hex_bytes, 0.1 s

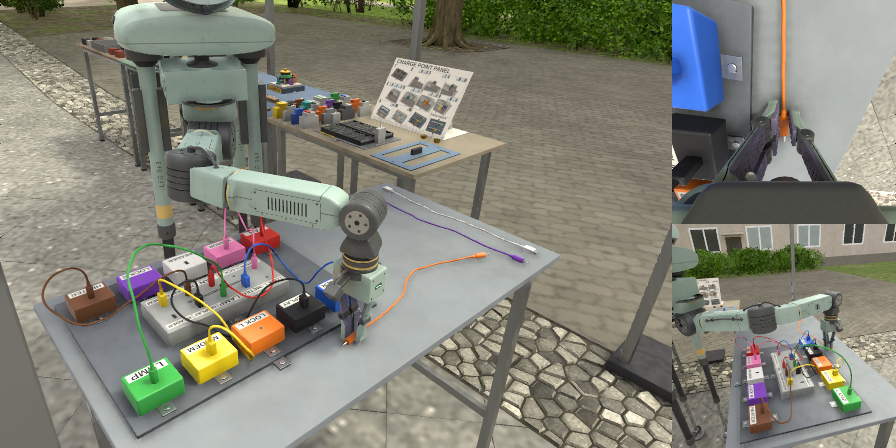R 58 608 735, 0 100 0, 77 0 -64, 12. Base. Camera 628, 2 46 89, 100 -3 0

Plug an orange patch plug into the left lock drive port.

800800799800800800EBA800800800
